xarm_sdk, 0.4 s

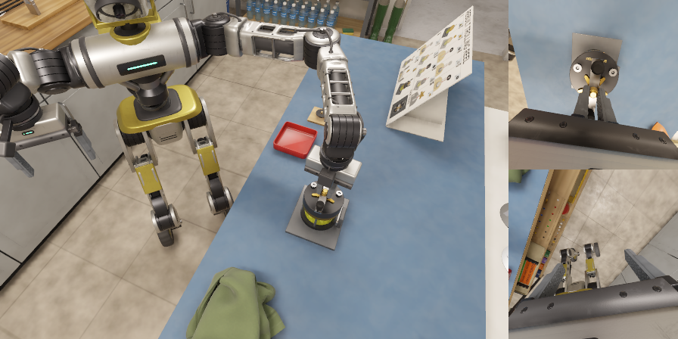R 344 -211 309, 0 0 -100, 0 -100 0, 110. L 530 328 154, 0 0 -100, 78 63 0, 15. Base. Camera 862 25 793, -57 21 -79, 36 93 -2
right.set_servo_cartesian([343.8, -211.1, 308.7, -180.0, 0.0, 0.0])
right.set_gripper_position(850)
left.set_servo_cartesian([530.5, 328.1, 153.7, 180.0, 0.0, 129.1])
left.set_gripper_position(114)
base.move(0.0, 0.0, 0.0)

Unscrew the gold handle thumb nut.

right.set_servo_cartesian([343.7, -211.1, 308.9, -180.0, 0.0, 0.0])
left.set_servo_cartesian([530.4, 328.1, 153.7, 180.0, 0.0, 129.0])
left.set_gripper_position(230)
base.move(0.1, -0.1, 0.0)
